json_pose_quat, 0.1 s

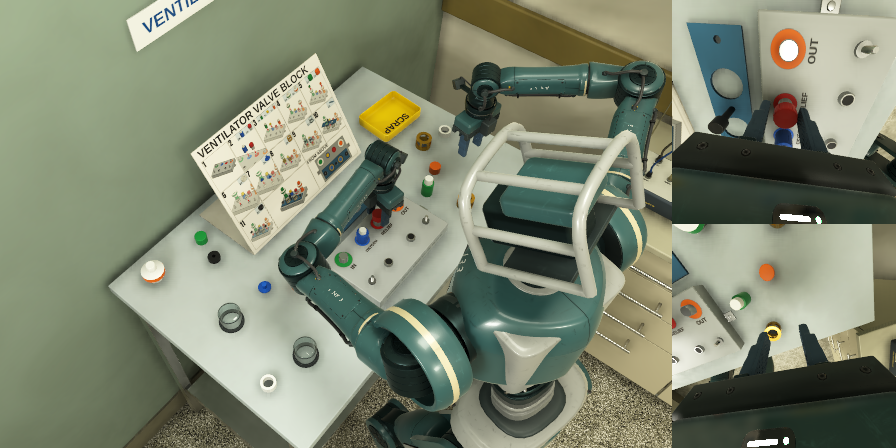R 440 -303 151, 0 -1 -100, 9 -100 1, 41. L 455 -37 66, 0 0 -100, -100 -8 0, 38. Base. Camera -213 564 1299, 47 -33 -82, -59 -81 -1
{"right": {"position": [0.440, -0.303, 0.151], "rotation": [0.003, 0.999, 0.044, 0.002], "gripper": 0.041}, "left": {"position": [0.455, -0.037, 0.066], "rotation": [0.001, 0.734, -0.679, 0.000], "gripper": 0.038}, "base": [0.000, 0.000, 0.000]}

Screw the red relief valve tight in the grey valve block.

{"left": {"rotation": [0.000, 0.738, -0.675, 0.001]}}
